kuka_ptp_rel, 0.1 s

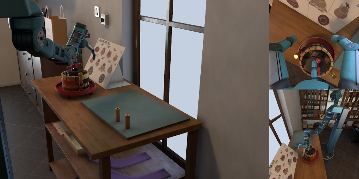R joints -58 58 64 24 -74 137, 403 588 205, 20 23 -95, 19 -96 -19, 112, tips 0 -63 153, 55 32 153, -58 33 152. Torso joints 582. Base. Camera 67 -1293 678, 32 88 -34, 94 -34 0

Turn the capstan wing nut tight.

PTP_REL {A1 1.11, A2 -2.91, A3 6.53, A4 0.51, A5 -3.65, A6 0.78}
GRIP(110.5)
SET_middle({middle_x 0.9, middle_y -0.1, middle_z 0.1})
